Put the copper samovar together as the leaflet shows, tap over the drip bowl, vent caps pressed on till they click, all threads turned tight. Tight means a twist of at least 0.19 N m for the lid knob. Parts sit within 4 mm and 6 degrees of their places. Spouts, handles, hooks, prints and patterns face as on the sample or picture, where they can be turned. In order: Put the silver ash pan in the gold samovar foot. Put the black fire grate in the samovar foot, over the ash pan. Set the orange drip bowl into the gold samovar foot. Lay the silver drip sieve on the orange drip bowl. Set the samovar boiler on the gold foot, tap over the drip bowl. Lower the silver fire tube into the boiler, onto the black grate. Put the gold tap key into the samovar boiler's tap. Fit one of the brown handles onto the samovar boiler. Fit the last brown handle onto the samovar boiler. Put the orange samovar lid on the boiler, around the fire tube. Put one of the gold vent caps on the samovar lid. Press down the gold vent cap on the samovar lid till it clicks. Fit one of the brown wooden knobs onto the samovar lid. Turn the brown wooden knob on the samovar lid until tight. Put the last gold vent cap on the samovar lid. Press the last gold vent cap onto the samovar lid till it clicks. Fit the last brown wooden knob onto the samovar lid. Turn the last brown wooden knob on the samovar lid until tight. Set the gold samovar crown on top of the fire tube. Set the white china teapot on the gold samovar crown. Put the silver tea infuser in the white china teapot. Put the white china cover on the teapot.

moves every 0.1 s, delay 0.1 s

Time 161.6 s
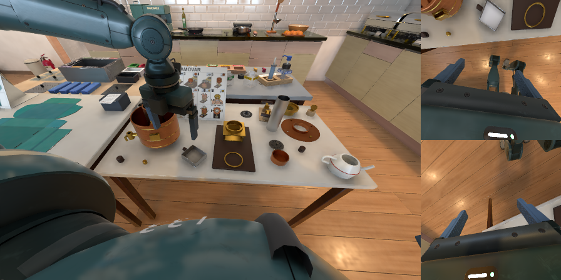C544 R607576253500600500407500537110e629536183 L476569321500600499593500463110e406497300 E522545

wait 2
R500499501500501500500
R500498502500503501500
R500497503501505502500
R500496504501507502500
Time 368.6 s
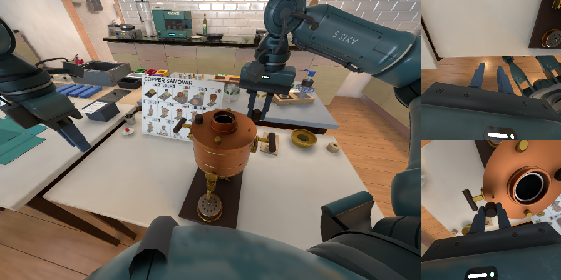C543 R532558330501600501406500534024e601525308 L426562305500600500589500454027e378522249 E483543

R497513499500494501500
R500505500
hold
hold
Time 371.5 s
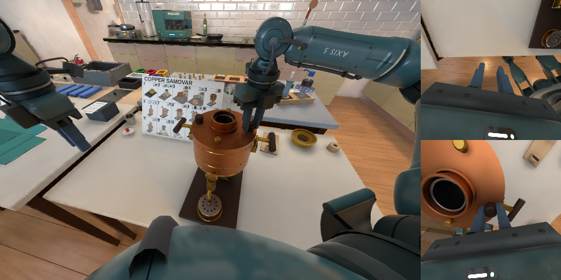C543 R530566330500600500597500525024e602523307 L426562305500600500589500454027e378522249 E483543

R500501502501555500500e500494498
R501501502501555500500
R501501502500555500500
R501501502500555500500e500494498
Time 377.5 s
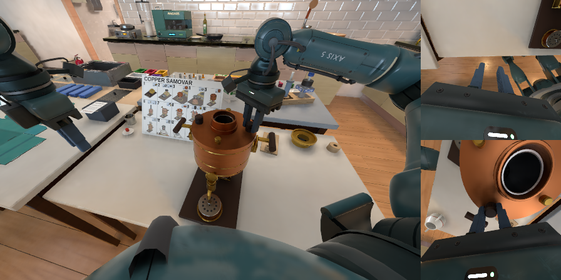C543 R530567330500600500454500589025e601527308 L426562305500600500589500454027e378522249 E483543

R500500501501557501500
R500500501501557500500
R500500501500557500500
R500500501501557500500
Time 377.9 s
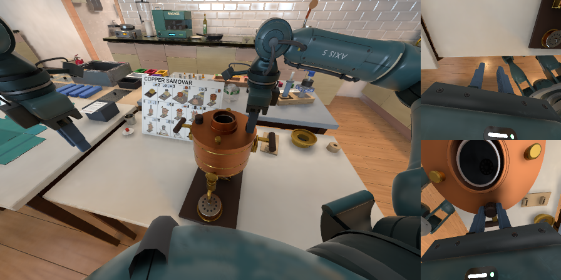C543 R531567330500600500535500594025e602525308 L426562305500600500589500454027e378522249 E483543

R500500501501558500500e500494498
R500499501500557500500
R500499501501557500500
R500499501501557500500
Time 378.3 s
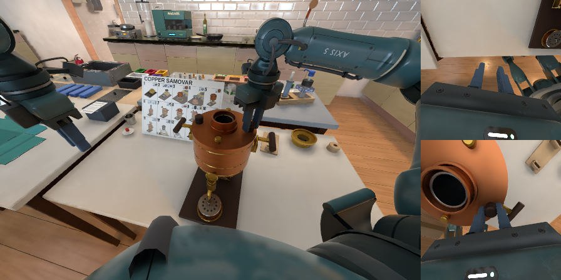C543 R530567330500600500593500537025e602523307 L426562305500600500589500454027e378522249 E483543

R500499501500557500500e500493498
R500499501500557500500
R500499501500557500500
R500499501500557500500
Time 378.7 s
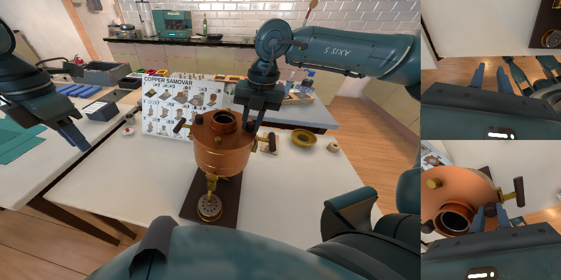C543 R530567330500600500590500456025e602521306 L426562305500600500589500454027e378522249 E483543

R501499501500557500500e500493497
R501499501500557500500
R501499501500558500500
R501499501500545500500
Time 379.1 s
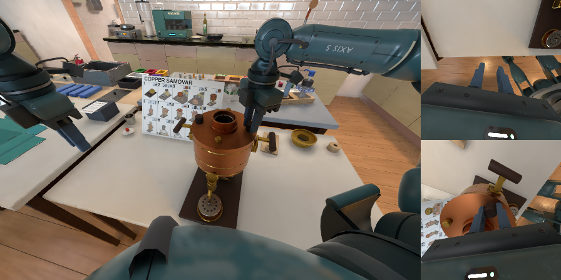C543 R530567330500600500517500402025e602519305 L426562305500600500589500454027e378522249 E483543

R501499500500522500500
hold
hold
R501499500500500500510
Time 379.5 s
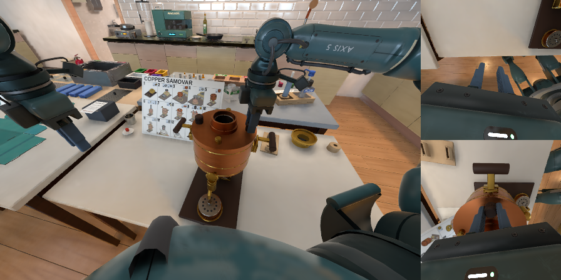C543 R530567330500600501498501400025e602518305 L426562305500600500589500454027e378522249 E483543

R501499500500500500506
hold
R500500500
R500500500500496500500
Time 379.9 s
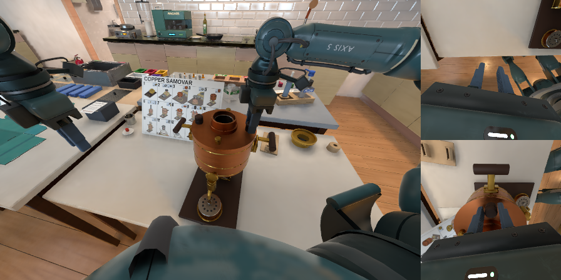C543 R531567330500600501497501400031e602518305 L426562305500600500589500454027e378522249 E483543

R500500500500476499500
R500500500500455499500e500501501
R499500500500445500500
R500500500500444500500
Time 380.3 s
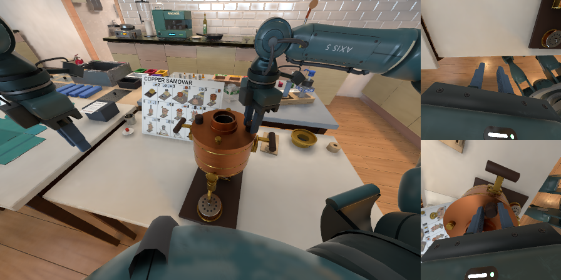C543 R531567330500600501540500408031e602519305 L426562305500600500589500454027e378522249 E483543

R500501500500443500500
R500500500500443500500
R500500500500443500500e500503501
R500500500500444500500
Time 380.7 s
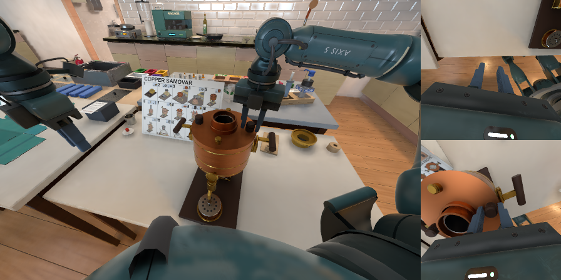C543 R530567330500600501598500478031e602522306 L426562305500600500589500454027e378522249 E483543

R500500500500444500500
R500500500500443500500
R500500500500443500500e500503501
R500500500500443499500
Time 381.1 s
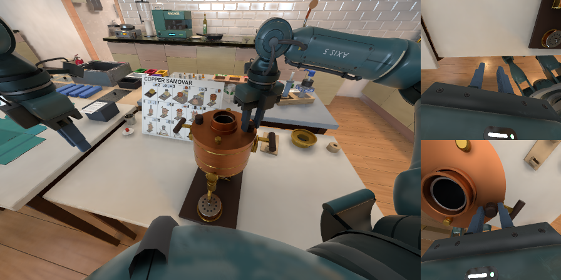C543 R530567330500600500587500548031e602524307 L426562305500600500589500454027e378522249 E483543

R500500500500444500500
R500500500500443500500
R500500500500443500500e500504501
R500500500500443500500
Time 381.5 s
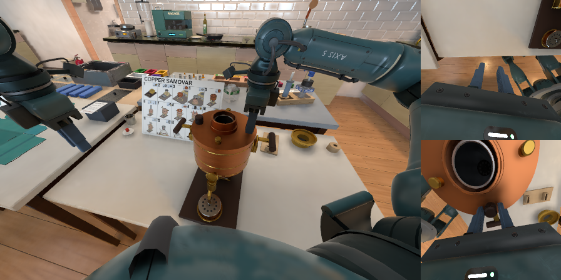C543 R530567330500600501513499599031e601526308 L426562305500600500589500454027e378522249 E483543

R500500500500444500500
R500500500500444500500e501502500
R500500500500443499500
R500500500500443499500
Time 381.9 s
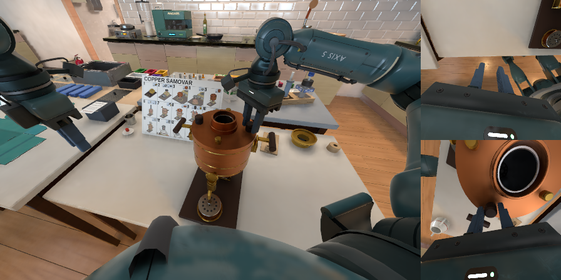C543 R530567330500600501444499583031e601527308 L426562305500600500589500454027e378522249 E483543

R500500500500443500500
R500500500500443500500
R500500500500443500500e499503501
R500500500499443499500
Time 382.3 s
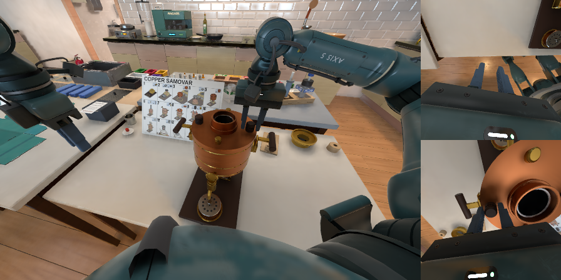C543 R530567330500600501400500503031e601529309 L426562305500600500589500454027e378522249 E483543

R500500500499443499500
R500500500500447500500e501502500
R500500500500466500500
hold
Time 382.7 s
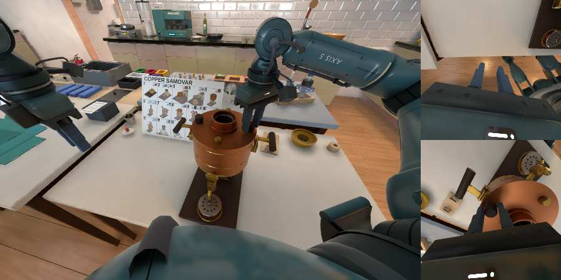C543 R530567330500600501420500440031e601530309 L426562305500600500589500454027e378522249 E483543

R500501500500498500500
R500500500500500500489
R500500500
hold
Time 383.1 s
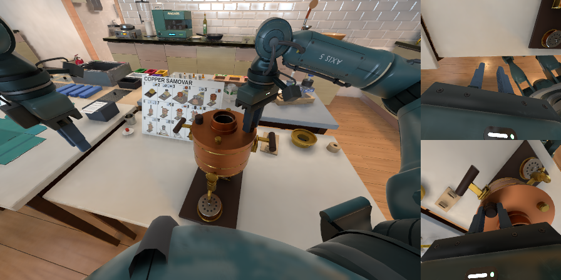C543 R530567330500600500423501436026e601530309 L426562305500600500589500454027e378522249 E483543

hold
R500500500500504500500
R500500500500524500494
R500500500500544500500
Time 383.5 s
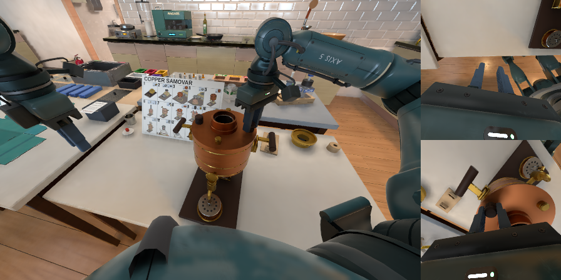C543 R530567330500600500419501441025e601530309 L426562305500600500589500454027e378522249 E483543

R500500500500555500500
R500500500501556500500e501494498
R500500500501557500500
R500500500500557500500
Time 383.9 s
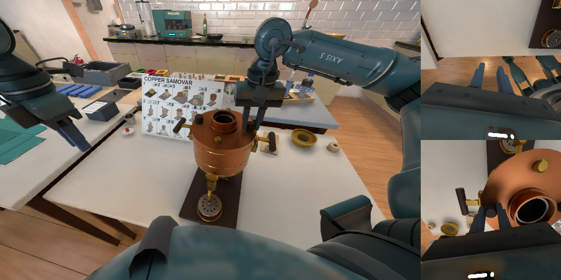C543 R530567330500600501401500516025e601529309 L426562305500600500589500454027e378522249 E483543

R500500500500557501500
R500500500501557500500e501494498
R500500500501557500500
R500500500501557500500
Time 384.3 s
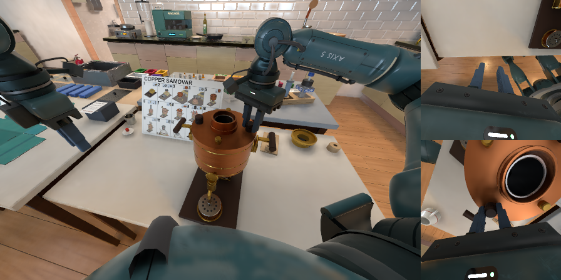C543 R530567330500600500454500589025e601527308 L426562305500600500589500454027e378522249 E483543

R500500500500557501500
R500500500501557501500e501493497
R500500500501557500500
R500500500500557500500
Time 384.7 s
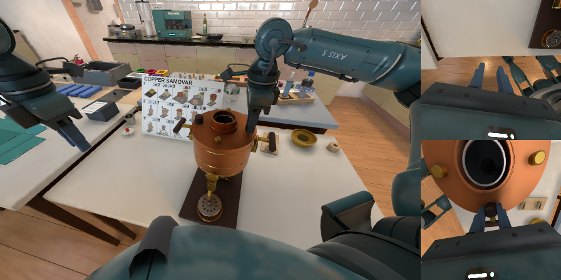C543 R530567330500600500525500597025e601526308 L426562305500600500589500454027e378522249 E483543

R500500500500558500500
R500500500500557500500
R500500500500557500500e500493498
R500500500500557500500
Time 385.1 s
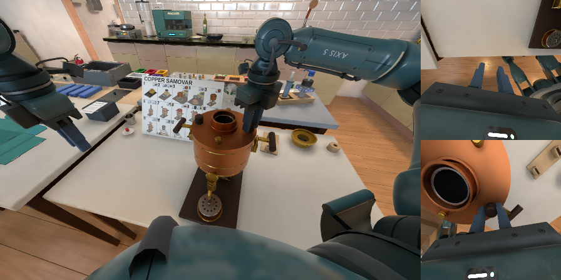C543 R530567330500600500593500537025e602523307 L426562305500600500589500454027e378522249 E483543

R500500500500557500500
R500499500500557500500
R500499500500557500500e500494498
R500499500500557500500
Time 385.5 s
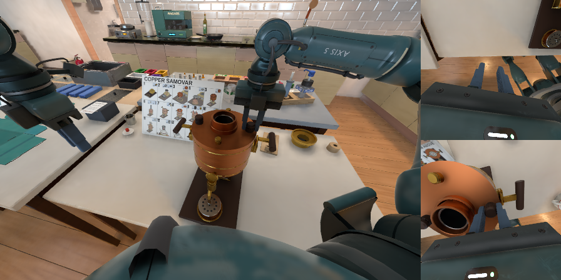C543 R530567330500600500590500455025e602521306 L426562305500600500589500454027e378522249 E483543

R500499500500557500500
R500499500500557500500e499494498
R500499500500557500500
R500499500500553500500
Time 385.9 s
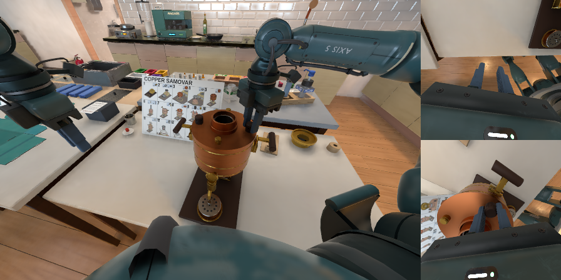C543 R530567330500600500537500407025e602520306 L426562305500600500589500454027e378522249 E483543

R500499500500534500500
hold
hold
hold
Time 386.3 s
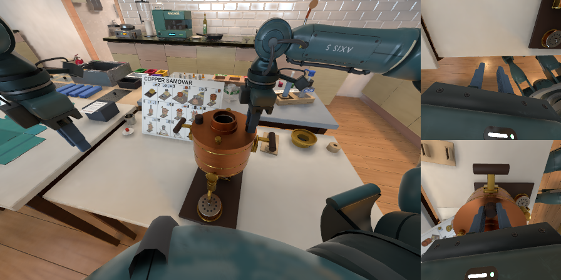C543 R530567330500600500497500400025e602519305 L426562305500600500589500454027e378522249 E483543

R500499500500500500510
R500499500500500500506
hold
hold
R500501500500487500500
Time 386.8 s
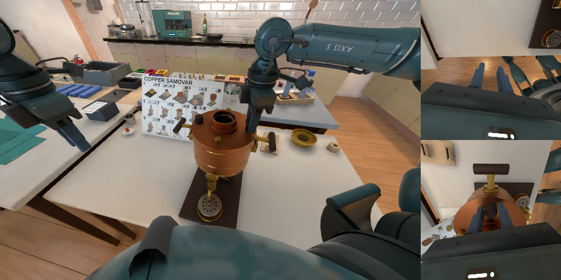C543 R530567330500600501497501400031e602519305 L426562305500600500589500454027e378522249 E483543

R500501500500465500500e500501500
R500500500500450500500
R500499500500444500500
R500500500500443500500
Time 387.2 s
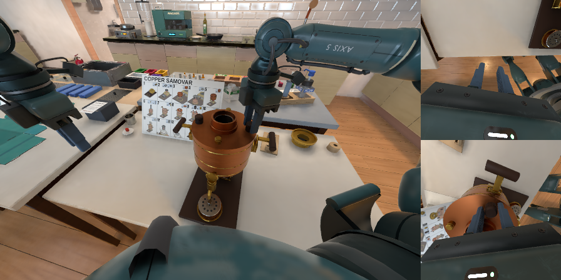C543 R530566330500600501539501408031e602519305 L426562305500600500589500454027e378522249 E483543

R500501500500443500500e500504502
R500500500500443500500
R500500500500443500500
R500500500500443500500
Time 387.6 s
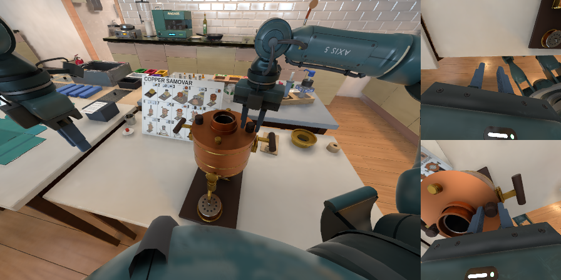C543 R530567330500600500597500477031e602523307 L426562305500600500589500454027e378522249 E483543

R500500500500443500500e500504501
R501500500500443500500
R500500500500443500500
R500500501500443500500e500503501
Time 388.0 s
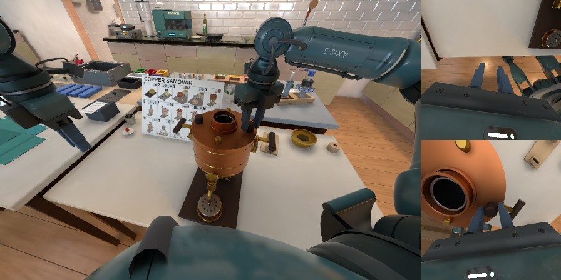C543 R530567330500600500588500548031e602524307 L426562305500600500589500454027e378522249 E483543

R500500500500443500500
R500500500500443500500
R500500500500443500500
R500500500500444500500e500503501
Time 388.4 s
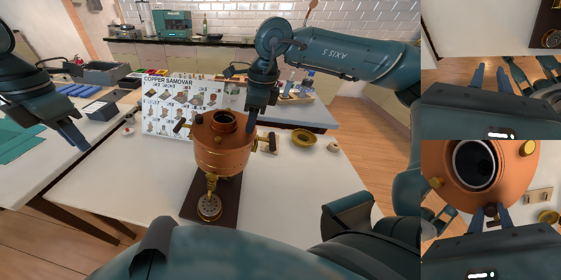C543 R531567330500600500513500599031e601526308 L426562305500600500589500454027e378522249 E483543

R500500500500443500500
R500500500500443500500
R500501500500443500500e499503501
R500500500500443500500
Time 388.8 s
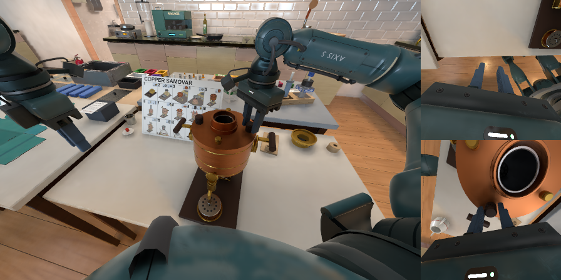C543 R530567330500600500435500576031e601528308 L426562305500600500589500454027e378522249 E483543

R500500500500443500500
R500500500500443500500
R500500500500443500500e499502501
R500500500500456499500
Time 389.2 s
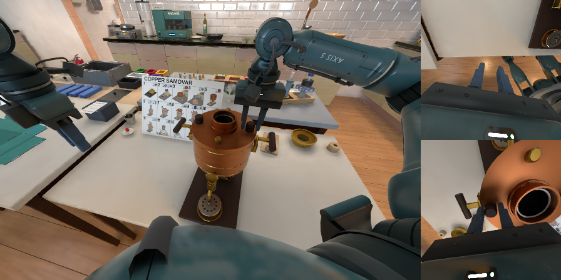C543 R530567330500600501401500513031e601529309 L426562305500600500589500454027e378522249 E483543

R500500500500478499500
R500500500500494500500
hold
R500500500500500500489
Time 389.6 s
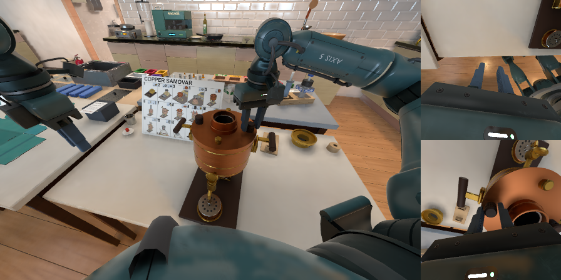C543 R530567330500600501404500473031e601530309 L426562305500600500589500454027e378522249 E483543

hold
hold
hold
R500500500500513500500
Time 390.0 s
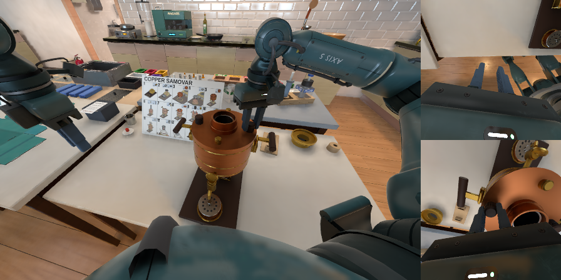C543 R530567330500600501404500473025e601530309 L426562305500600500589500454027e378522249 E483543

R500500500500535500495
R500500500500551500500
R500500500500556500500e501494498
R500500500500556500500
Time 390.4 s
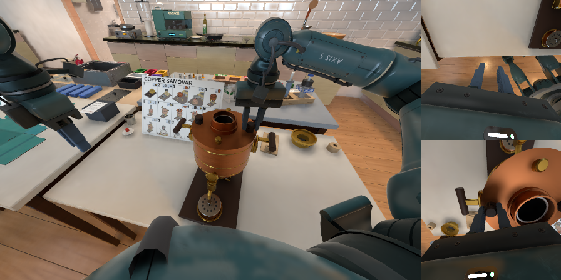C543 R530567330500600500401500516025e601529309 L426562305500600500589500454027e378522249 E483543

R500500500500557500500
R500500500501557500500
R500500500501557500500e501494498
R500500500501557501500
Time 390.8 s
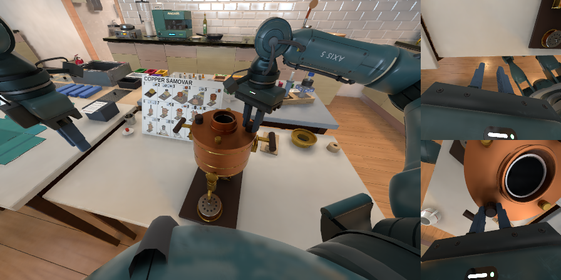C543 R531567330500600500445500584025e601527308 L426562305500600500589500454027e378522249 E483543

R499500500501557501500
R499500500501557500500
R500500500500557500500e500494498
R500500501500557500500
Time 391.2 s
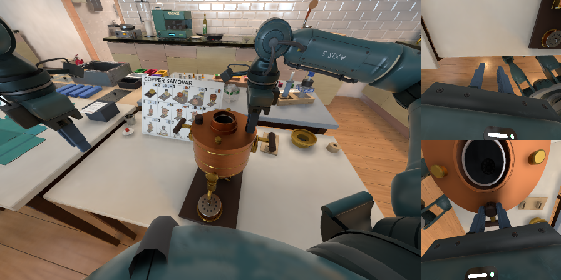C543 R530567330500600500526500597025e601526308 L426562305500600500589500454027e378522249 E483543

R500500501501557500500
R500500501501557500500
R500500501500557500500e500493498
R500500501500557500500
